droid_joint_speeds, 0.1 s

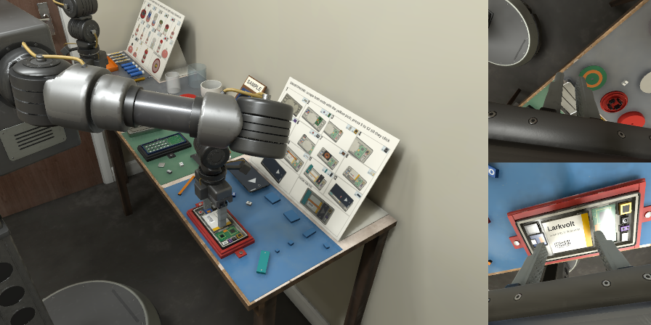R joints 83 55 -116 125 -66 -21 -13, 360 -343 46, 0 1 -100, -18 -98 0, 69. L joints 101 52 -115 129 -73 -5 100, 400 330 151, 0 0 -100, 91 42 0, 18. Torso joints 787. Base. Camera -125 -968 797, 55 58 -60, 73 -69 0

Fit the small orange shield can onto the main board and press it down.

[0.04, 0.01, 0.01, 0.06, -0.04, 0.02, 0.05, 0.38, 0.00, 0.00, 0.00, -0.01, 0.00, 0.00, 0.00, 0.83, 0.000, 0.000, 0.000, 0.00]
